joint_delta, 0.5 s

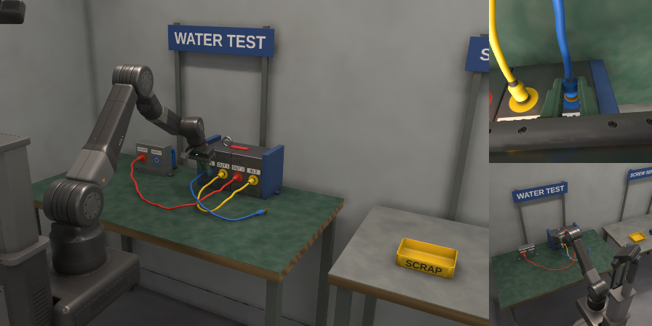R joints -5 55 63 -5 39 13, 767 -18 82, 39 -3 -92, 8 100 0, 17. Torso joints 433. Base. Camera -796 -866 712, 87 37 -32, 40 -92 2

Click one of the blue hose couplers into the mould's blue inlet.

R500495515491470508483 B501500500
